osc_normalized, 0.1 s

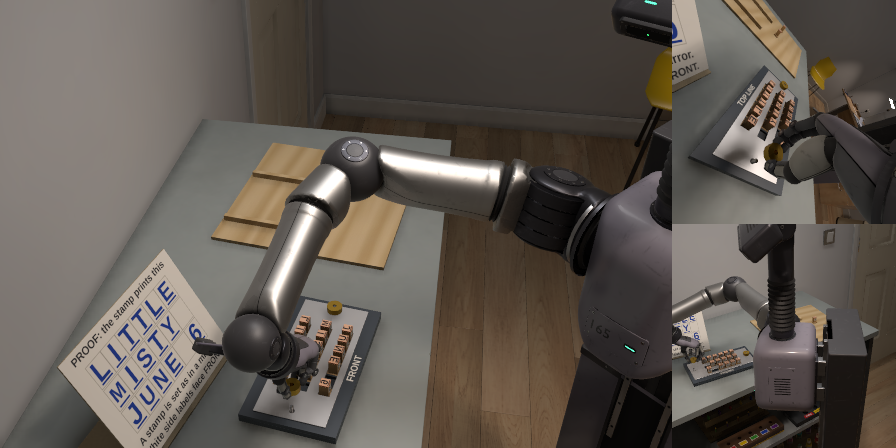R 425 -298 77, 0 0 -100, -95 -32 1, 19, tips 12 22 105, 20 54 105, 6 53 105, -8 36 47. Base. Camera 859 318 935, -51 -61 -61, -77 64 0

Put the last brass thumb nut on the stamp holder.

[-0.004, -0.004, 0.001, 0.000, 0.000, 0.000, 0.91, 0.000, 0.000, 0.000, 0.000, 0.000, 0.000, 0.000, 0.000, 0.000, 0.000, 0.000, 0.000, -0.003, -0.002, 0.000]
